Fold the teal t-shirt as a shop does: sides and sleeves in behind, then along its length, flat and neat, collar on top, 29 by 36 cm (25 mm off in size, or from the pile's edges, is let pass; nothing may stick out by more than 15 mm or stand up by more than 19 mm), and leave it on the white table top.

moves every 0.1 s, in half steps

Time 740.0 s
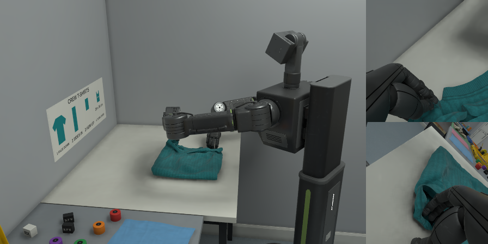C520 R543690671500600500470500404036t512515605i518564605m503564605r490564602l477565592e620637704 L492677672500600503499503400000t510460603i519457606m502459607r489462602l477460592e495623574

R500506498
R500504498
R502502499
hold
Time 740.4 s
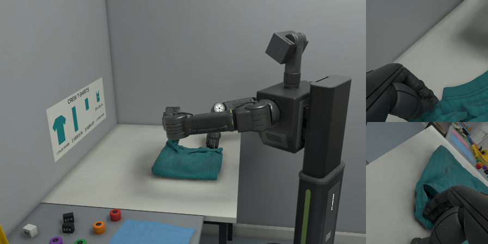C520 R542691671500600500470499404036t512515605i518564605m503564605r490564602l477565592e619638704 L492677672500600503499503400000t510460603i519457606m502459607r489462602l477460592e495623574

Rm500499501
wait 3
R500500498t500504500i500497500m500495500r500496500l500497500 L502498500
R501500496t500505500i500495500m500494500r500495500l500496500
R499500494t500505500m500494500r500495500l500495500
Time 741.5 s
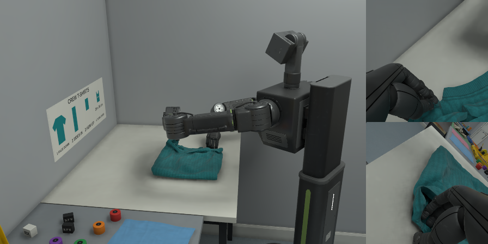C520 R542691669500600500470499404017t512524605i518555605m503552606r490554602l476556592e619638704 L492677673500600503499503400000t510460603i519457606m502459607r489462602l477460592e495623575

R500502492t500505500i500496500m500494500r500495500l501494500
R500500492t500505500i500496501m500494500r500495500l501494500
R500500492t500505500i500496500m500495500r500495500l500494500
R498502489t500505500i500495500m500495500r500495500l500494500
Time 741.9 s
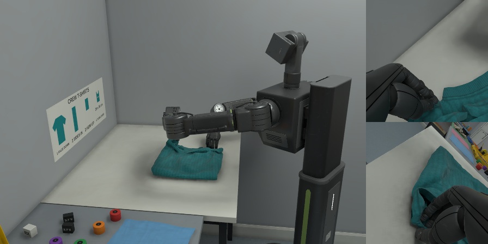C520 R542691668500600500470499404006t512530605i518550605m503546605r490548602l477549592e618638703 L492677673500600503499503400000t510460603i519457606m502459607r489462602l477460592e495623575

R498502489t500506500i500494500m500494500r500495500l500494500
Rt500506500m500495500r500495500l500494500
Rt500507500i500495500m500495500r500495500l500494500
R501502496t500509499i500494499r500495500l500495500
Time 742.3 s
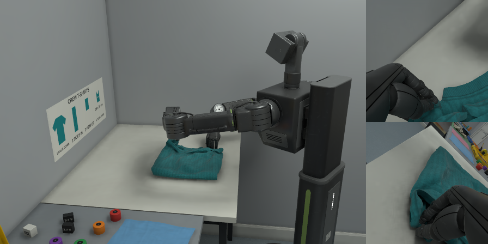C520 R541691667499600500470500404000t512532606i518545606m503541606r490542602l476542592e618638703 L492677673500600503499503400000t510460603i519457606m502459607r489462602l477460592e495623575

Rr500495500
Rt500505498i500494498m501498499
Rt502521493i499492497m501495497
Rt504534486i498486494m501491496
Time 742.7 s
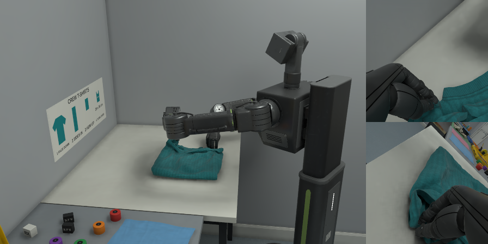C520 R541691666499600500470500404000t513533606i518543606m503541606r490538602l476540592e618638703 L492677673500600503499503400000t510460603i519457606m502459607r489462602l477460592e495623575

Rt506543477i497481490m501488493
Rm502489494
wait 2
R502498499t505539478 L502496499
R502492499 L500494498
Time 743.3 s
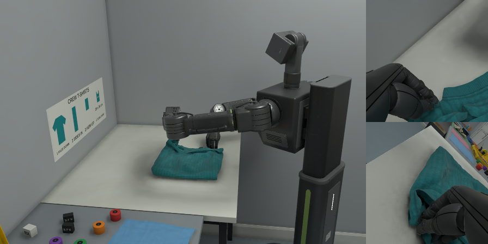C520 R541691666499600500470500404000t513536606i519545606m503540606r490538602l476540592e618638703 L492677673500600503499503400000t510460603i519457606m502459607r489462602l477460592e495623575

R503482497 L498488500
R501472496 L498484500
R501464494 L496480501
R501458494e496476507 L496478501
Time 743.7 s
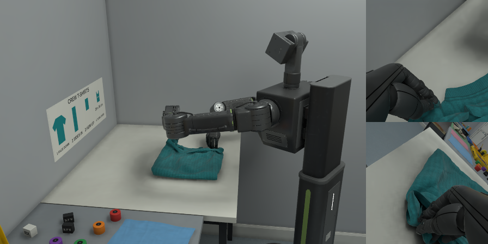C520 R541687666500600500470500404000t513536605i519545606m503540606r490538602l476540592e618637704 L492675673500600503499503400000t510460603i519457606m502459607r489462602l477460592e495622574

R503454495 L494478501
R503454495 L494476501
R503458495 L496478501
R501462494 L496480499
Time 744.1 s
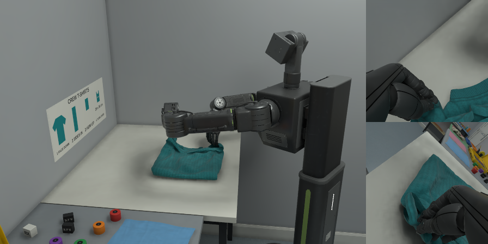C520 R541681665500600500470500405000t513536605i519545606m503540606r490538602l476540592e618633705 L490672673500600503499503400000t510460603i519457606m502459607r489462602l477460592e495620575

R501470496 L498484500
R501476496 L498488500
hold
R502492499
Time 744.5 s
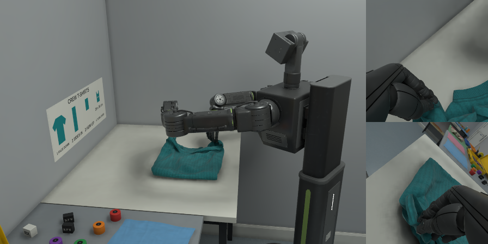C520 R541676665500600500470500405000t513536605i519545606m503540606r490538602l476540592e618632705 L490670673500600503499503400000t510460603i519457606m502459607r489462602l477460592e495620575

hold
hold
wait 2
R499504498 L502506499
R495510497500502500500 L505514497
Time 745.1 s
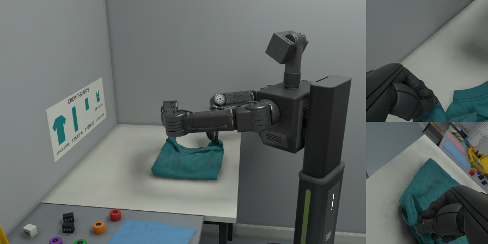C520 R541676665500600500470500405000t513536605i519545606m503540606r490538602l476540592e617632705 L490670673500600503499503400000t510460603i519457606m502459607r489462602l477460592e495620575

R486520497498502500500 L507528496
R480526497498502501500 L507540496502500499500
R474534496496502501500 L510554494
R470540495495504503500 L510562494e504524501
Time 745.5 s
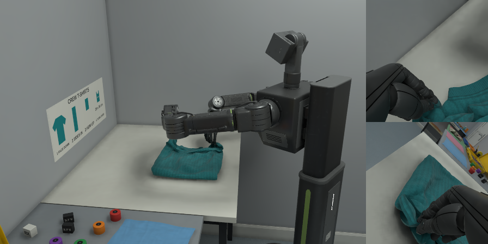C520 R538680664500600498469498405000t513536605i519545606m503540606r490538602l476540592e615634704 L490676673500600504499504400000t510460603i519457606m502459607r489462602l477460592e495623574

R470540495 L512562495502500500500
R474538496497504503500 L510556494
R480528497498502501500 L509544496502500500500
R484522496498502501500 L507534496
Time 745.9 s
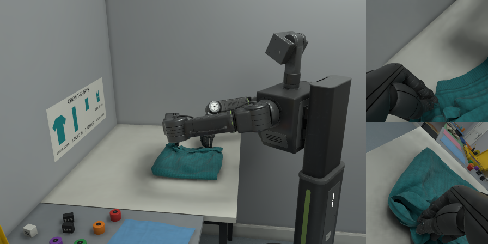C520 R534686664499600496468496405000t513536605i519545606m503540606r490538602l476540592e612638701 L492685672500600504499504400000t510460603i519457606m502459607r489462602l477460592e496626574

L505520497
R496506499 L505510497
hold
hold
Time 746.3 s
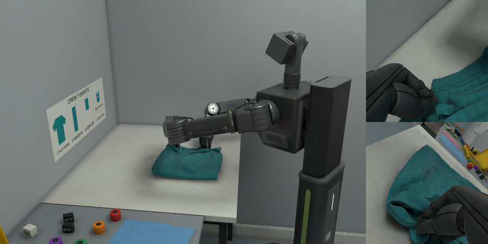C520 R532688663498600495467495406000t513536605i519545606m503540606r490538602l476540592e611639700 L492688672500600505499505400000t510460603i519457606m502459607r489462602l477460592e496628574

hold
R502504499 L502504500
R502508499 L502508500
R502512499 L502510500
